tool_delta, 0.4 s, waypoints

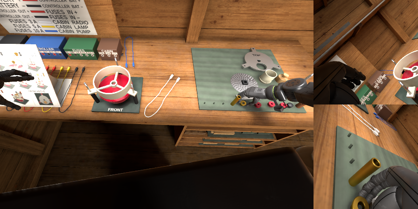R 442 595 355, -1 100 0, -78 0 62, 24, tips 13 20 104, 20 57 106, 5 56 105, -8 34 54, -18 33 49. L -412 344 242, 16 91 39, -33 42 -84, 81, tips 13 10 103, 18 -89 104, 3 -90 105, -11 -90 102, -24 -88 86. Base. Camera 1446, 0 87 50, 100 0 0

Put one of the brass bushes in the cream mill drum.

R500500471500500500485t500506499i500498500m500498499r500500497l500501497 L500500500 B500500500
